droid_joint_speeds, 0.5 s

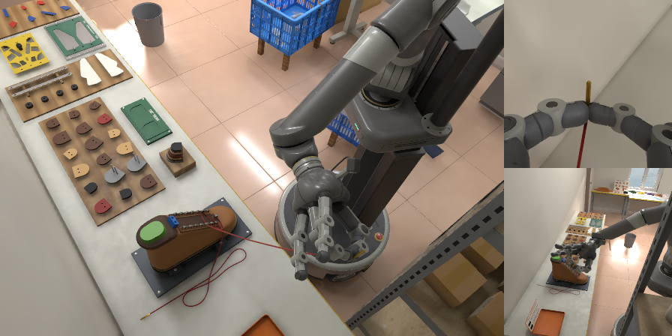R joints -57 26 -26 104 -40 -88 137, 454 586 524, -11 99 -2, 85 11 52, 0, tips 0 -11 159, 30 107 171, 0 8 161, -30 101 173. Torso joints 866. Base. Camera 701 771 1128, -16 -55 -82, -98 21 5

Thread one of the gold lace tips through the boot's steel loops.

[-0.08, -0.08, 0.05, -0.05, 0.02, 0.19, 0.08, 1.00, 0.000, 0.000, 0.000, 0.000, 0.000, 0.000, 0.000, 0.000, 0.000, 0.000, 0.000, 0.000, 0.000, 0.000, 0.000, 0.000]
